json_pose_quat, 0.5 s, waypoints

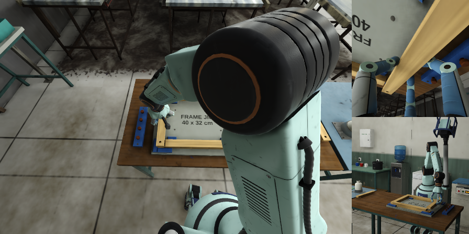R 353 375 63, 23 6 -97, -19 98 2, 43, tips 0 -33 146, 23 14 145, -24 15 145. Base. Camera 36 225 669, 47 11 -88, 22 -98 0
{"arm": {"position": [0.353, 0.375, 0.063], "rotation": [0.117, -0.093, 0.988, 0.021], "gripper": 0.043, "thumb": [0.000, -0.033, 0.146], "index": [0.023, 0.014, 0.145], "middle": [-0.024, 0.015, 0.145]}, "base": [0.000, 0.000, 0.000]}

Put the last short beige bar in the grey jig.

{"arm": {"position": [0.352, 0.375, 0.056], "rotation": [0.110, -0.093, 0.989, 0.020], "gripper": 0.027, "thumb": [0.000, -0.021, 0.143], "index": [0.023, 0.007, 0.143], "middle": [-0.023, 0.007, 0.144]}}
